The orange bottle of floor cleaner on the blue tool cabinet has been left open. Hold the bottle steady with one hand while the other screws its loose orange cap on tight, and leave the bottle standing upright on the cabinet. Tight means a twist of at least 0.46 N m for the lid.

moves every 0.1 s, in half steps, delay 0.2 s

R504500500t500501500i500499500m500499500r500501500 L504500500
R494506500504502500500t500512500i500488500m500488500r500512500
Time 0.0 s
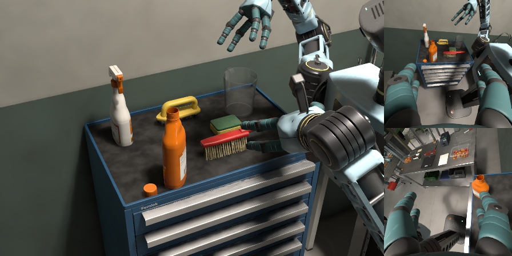C535 R529629537459564436447540574112t519434631i519566631m481566631r481434631e592654597 L538621431484549586596487525112t519566631i519434631m481434631r481566631e591652362

R478518499512504499500
R458532498522508497500t500511500i500489500m500489500r500511500
R442544497528510495500t500511499i500490499m500490499r500510499
R432552497534512496500t500511500i500490500m500490500r500511500
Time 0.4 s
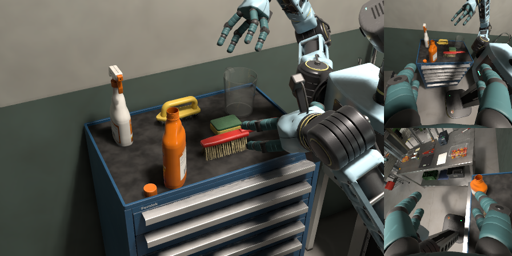C535 R527631537458567438448538576095t519445631i519556632m481556632r481444632e591653598 L538621431484549586596486525112t519566631i519434631m481434631r481566631e591652362

R424560496538514494500t500511500i500489500m500489500r500511500
R418564496540516494500t500511500i500489500m500489500r500511500
R416566496542516494500t500505500i500490500m500490500r500509500 L504498500
R416566496542516496500t500504500i500496500m500496500r500504500
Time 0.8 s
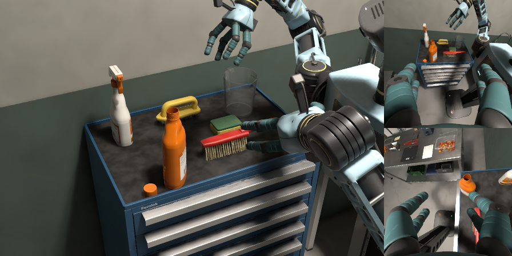C535 R516639537458578454454525585071t519458631i519544631m481544631r481456631e586647598 L538621431484549586596486526112t519566631i519434631m481434631r481566631e591652362

R414566496542516496500t500501500r500501500
R418564496540516496500t500507499i500492499m500492499r500508499
R424560494538514496500t500501500i500499500m500499500r500501500
R434552497534512496500t500506499i500490499m500490499r500510499
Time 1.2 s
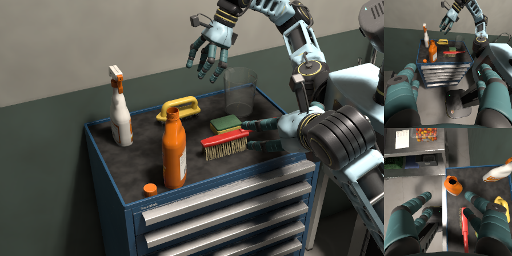C535 R500651537458588480463503593057t519464631i519537631m481537631r481463631e571638597 L538621431484549586596486526112t519566631i519434631m481434631r481566631e591652362

R442544497528512497500t500498500i500501500m500501500r500499500
R460532498520508499500
R478520499512506501500i500504500m500504500
R492508500
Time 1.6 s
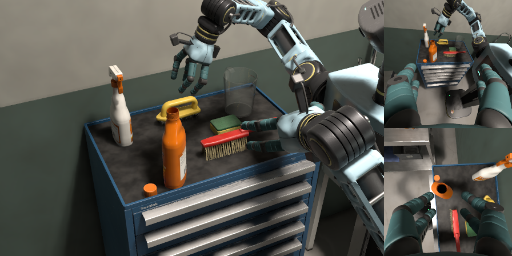C535 R490659537460591497468489594052t519466631i519534631m481534631r481466631e556639594 L538621431484549586596486526112t519566631i519434631m481434631r481566631e591652362

hold
Rr500499500
hold
Rt500501500i500499500m500499500r500501500
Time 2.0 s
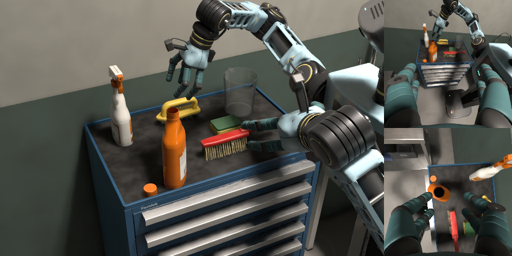C535 R489660537459591500470486594055t519464631i519536631m481536631r481464631e554639593 L538621431484549586596486525112t519566631i519434631m481434631r481566631e591652362

R498504498500500494500t500508500i500493500m500493500r500507500e494490496
R494512492501500484500i500489499m500489499r500512499e487472487
R489522485499500474500t500505500i500495500m500495500r500505500e481452477
R483528481500500468500t500505500i500495500m500495500r500505500e474438467
R479534477500500464500t500506499i500492499m500492499r500508499
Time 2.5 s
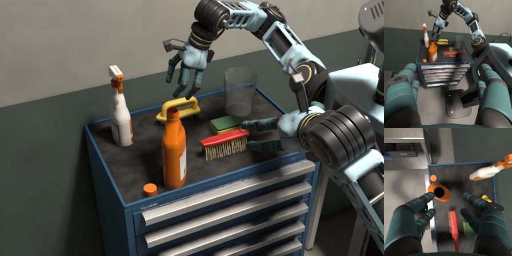C535 R488661537464593501469487594042t519471631i519529631m481529631r481472631e553636592 L538621431484549586596486525112t519566631i519434631m481434631r481566631e591652362

R479540475500500460500t500515496i500477493m500477493r500523493
R483548477498498462500t500505499i500492498m500492498r500508498
R487556481498498466500t500498502i500502502m500502502r500498502
R492558490499500474500t500505503i500503504m500503504r500498504
